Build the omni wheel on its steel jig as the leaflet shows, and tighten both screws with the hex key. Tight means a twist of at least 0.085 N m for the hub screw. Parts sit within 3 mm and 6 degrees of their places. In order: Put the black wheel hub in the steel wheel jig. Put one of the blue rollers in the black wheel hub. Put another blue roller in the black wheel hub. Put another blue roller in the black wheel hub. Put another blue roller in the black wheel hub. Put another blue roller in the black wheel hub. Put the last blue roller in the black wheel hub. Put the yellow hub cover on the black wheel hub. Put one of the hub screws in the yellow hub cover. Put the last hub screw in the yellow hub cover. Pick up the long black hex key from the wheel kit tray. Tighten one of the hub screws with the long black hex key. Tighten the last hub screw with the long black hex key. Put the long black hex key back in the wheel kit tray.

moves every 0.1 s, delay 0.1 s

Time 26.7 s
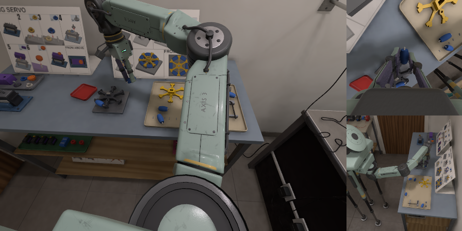C553 R440598371515598489559482421020e509546326

R436507496498516496500
R449513497499513496500
R467516498500509497500
R486515499
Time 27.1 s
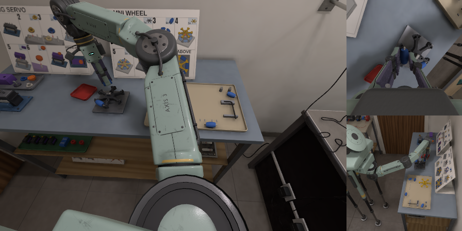C553 R422602369519597484545477414020e484551327

R498509501
R501503501
hold
hold
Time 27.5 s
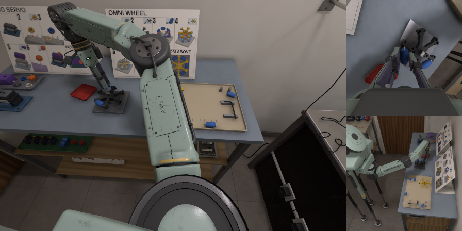C553 R422605369518597484544478413020e484552327

R500500500
R500502500500498500500
R499504500500497500500
R499505500
R499504500500499500500
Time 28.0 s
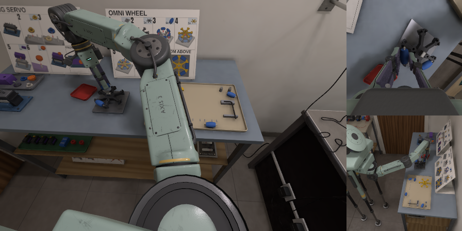C553 R421606369519597485547478414020e484553327

R500504500499500502500
R501505500497500505500
R502506500497500506500
R501506501497500504500
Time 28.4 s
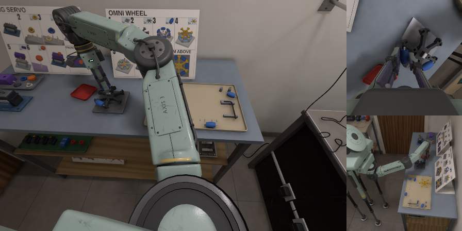C553 R422608369514597482548478415020e487555328

hold
R500501500499500501500
hold
hold
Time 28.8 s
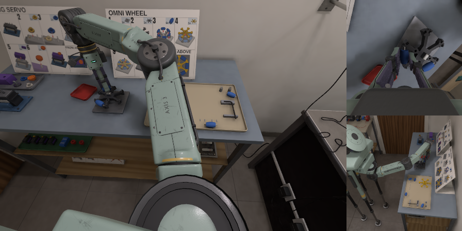C553 R422609369512597480549477416020e488555329

R500500500500500500514
R500500500500500500508
hold
hold
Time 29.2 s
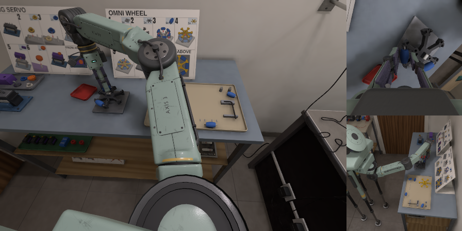C553 R422609369511597481549477416028e487555329

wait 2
R501494499
R504485498501503500504
R515478492504511499500
R527477484507521498500
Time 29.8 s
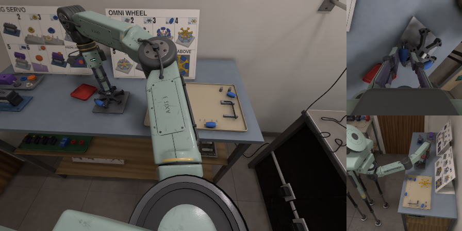C553 R423605369511598481546478414030e492552328

R541483476509531499500
R550491470510538499500
R556496466509543500500e581486480
R555498465509544501500e577500478
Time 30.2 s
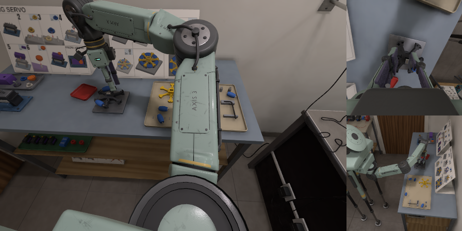C553 R441599358507599491501491400032e521542322

R555502467508543502500e574511476
R556504467508544503500e572508467
R556506466507544505500e568508460
R554508467506542506500e562514457
